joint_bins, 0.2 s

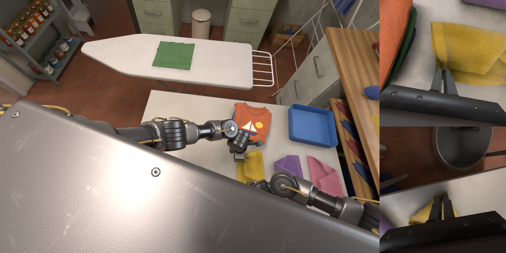R joints 30 34 -91 104 -53 -56 127, 246 -195 796, 5 2 -100, -22 98 1, 6. L joints 32 -11 -64 46 -40 -43 23, 420 -138 798, 7 -31 -95, -98 -22 0, 7. Torso joints 946. Base. Camera 107 23 1620, 41 16 -90, 36 -93 0

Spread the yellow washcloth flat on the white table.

128 128 128 128 128 128 128 18 128 128 128 128 128 128 128 16 128 128 128 128
